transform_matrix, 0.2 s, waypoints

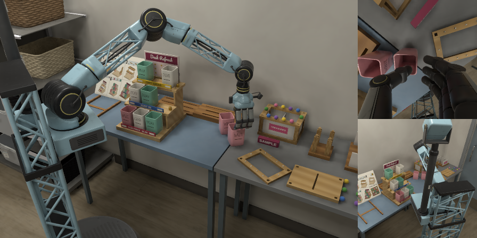R 822 -221 145, -1 0 -100, -37 -93 1, 24, tips 0 -25 175, 30 23 178, 0 23 178, -30 23 178. Base. Camera -137 -1249 1020, 43 74 -52, 85 -52 -3
matrix: 0.928 -0.374 -0.008 0.822 -0.374 -0.928 -0.003 -0.221 -0.007 0.006 -1.000 0.145; gripper: 0.024; thumb: 0.000 -0.025 0.175; index: 0.030 0.023 0.178; middle: 0.000 0.023 0.178; ring: -0.030 0.023 0.178
base: 0.000 0.000 0.000

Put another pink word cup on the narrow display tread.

matrix: 0.925 -0.380 -0.002 0.821 -0.380 -0.925 -0.005 -0.220 0.000 0.005 -1.000 0.138; gripper: 0.025; thumb: 0.000 -0.026 0.176; middle: 0.000 0.022 0.178
base: 0.000 0.000 0.001
